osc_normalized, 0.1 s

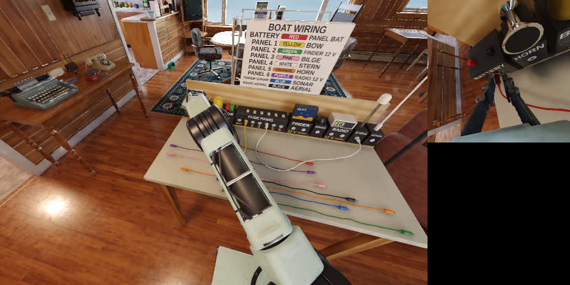R 741 489 73, 57 36 -74, -1 -90 -44, 22. Base. Camera -1 155 637, 68 17 -72, 24 -97 0

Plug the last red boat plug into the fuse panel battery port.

[-0.059, -0.133, 0.048, -0.005, 0.022, -0.073, 0.69, 0.000, 0.000, 0.000]
